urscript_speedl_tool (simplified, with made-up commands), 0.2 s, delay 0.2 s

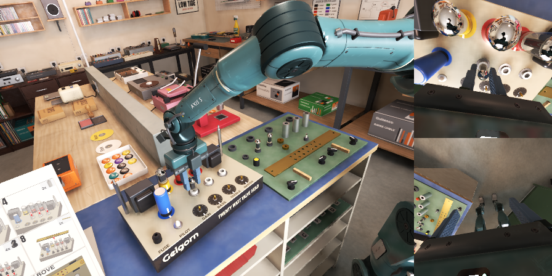R 720 218 822, 0 100 0, 98 0 -21, 110. L -96 445 496, 0 100 0, 77 0 64, 28. Base. Camera 542, -6 52 85, 99 12 0

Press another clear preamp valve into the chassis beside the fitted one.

right: speedl(in_tool([0.000, 0.000, 0.000, 0.00, 0.00, 0.00]), a=5)
right: rq_move(0)
left: speedl(in_tool([0.001, 0.000, -0.081, 0.00, 0.00, 0.00]), a=5)
left: rq_move(191)
set_base([0.000, 0.000, 0.00])
